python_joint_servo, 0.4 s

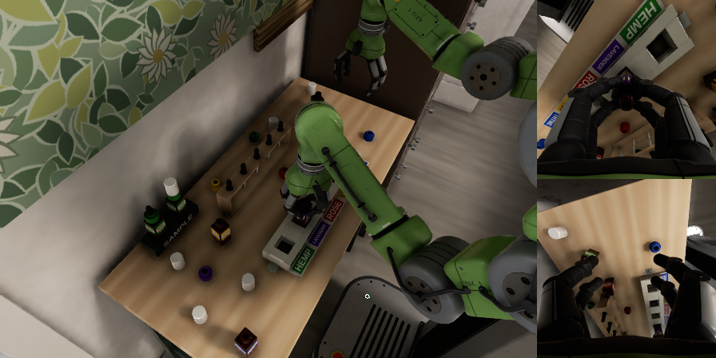R joints 20 -29 83 50 131 133 -57, 438 -327 158, -1 0 -100, -98 19 1, 76, tips 18 -46 147, 18 46 146, -18 46 146, -18 -46 146. L joints -23 -18 32 95 127 138 16, 380 69 79, 1 0 -100, 71 71 1, 8, tips 19 12 145, 18 -12 145, -18 -11 145, -18 11 145. Torso joints 817. Base. Camera 208 511 763, 32 -53 -78, -84 -54 2
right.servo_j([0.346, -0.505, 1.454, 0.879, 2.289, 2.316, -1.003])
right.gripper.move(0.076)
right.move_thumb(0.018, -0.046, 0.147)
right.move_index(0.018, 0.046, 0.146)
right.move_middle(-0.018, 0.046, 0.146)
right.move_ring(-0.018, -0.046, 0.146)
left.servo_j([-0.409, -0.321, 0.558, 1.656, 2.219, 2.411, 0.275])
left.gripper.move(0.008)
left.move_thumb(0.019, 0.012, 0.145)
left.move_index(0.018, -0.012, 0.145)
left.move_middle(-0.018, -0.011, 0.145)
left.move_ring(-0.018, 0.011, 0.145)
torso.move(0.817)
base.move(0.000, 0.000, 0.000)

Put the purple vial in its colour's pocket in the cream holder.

right.servo_j([0.346, -0.504, 1.453, 0.878, 2.289, 2.315, -1.003])
right.gripper.move(0.077)
left.servo_j([-0.409, -0.298, 0.492, 1.647, 2.285, 2.316, 0.343])
left.gripper.move(0.000)
left.move_thumb(0.019, 0.002, 0.141)
left.move_index(0.018, 0.004, 0.138)
left.move_middle(-0.018, 0.003, 0.138)
left.move_ring(-0.018, -0.004, 0.138)
